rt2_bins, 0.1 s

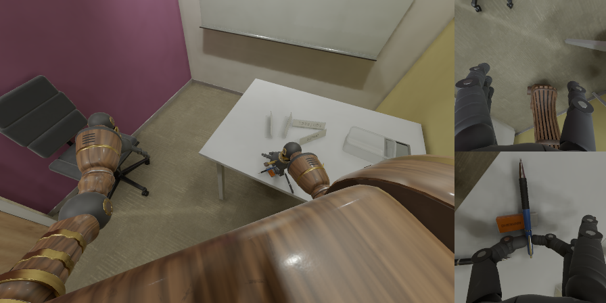R 524 -440 16, 26 2 -97, 96 6 26, 4, tips 0 -13 128, 23 89 140, 0 9 130, -23 81 144. L 699 238 178, 0 0 -100, 0 -100 0, 126, tips 0 76 145, 23 -74 147, 0 -74 147, -23 -74 147. Camera 120 -25 855, 56 -20 -80, -34 -94 0

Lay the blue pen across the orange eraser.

0 128 128 128 128 128 128 255 128 126 128 128 128 128 128 130 129 128 128 128 128 128 128 128 128 128 0 128 128 128 128 128 128 128 128 128 128 128 128
